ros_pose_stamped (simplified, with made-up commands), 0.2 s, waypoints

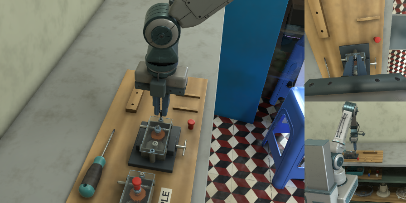R 587 11 911, 0 0 -100, -99 -11 0, 8. Camera 414 541 1438, 26 -70 -67, -94 -34 -1
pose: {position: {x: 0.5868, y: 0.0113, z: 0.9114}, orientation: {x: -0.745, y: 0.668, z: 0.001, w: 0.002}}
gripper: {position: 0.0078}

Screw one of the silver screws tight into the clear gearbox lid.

pose: {position: {x: 0.5872, y: 0.0119, z: 0.9056}, orientation: {x: -0.744, y: 0.668, z: 0.001, w: 0.002}}
gripper: {position: 0.0000}
